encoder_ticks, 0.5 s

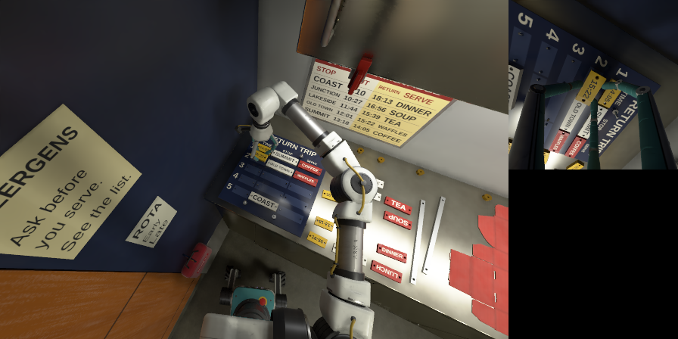R joints 112 11 -87 56 -84 100 -111, 679 28 51, 0 0 -100, 92 -39 0, 39, tips 0 -29 199, 20 14 198, -20 14 198. Torso joints 202. Base. Camera 215 4 821, 45 5 -89, 10 -99 0
3322,2175,1059,2688,1089,3188,779,39,0,-29,199,20,14,198,-20,14,198,202,0,0,2048

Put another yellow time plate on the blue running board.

3313,2175,1057,2694,1083,3177,761,24,0,-19,197,17,7,196,-16,7,197,202,0,0,2048
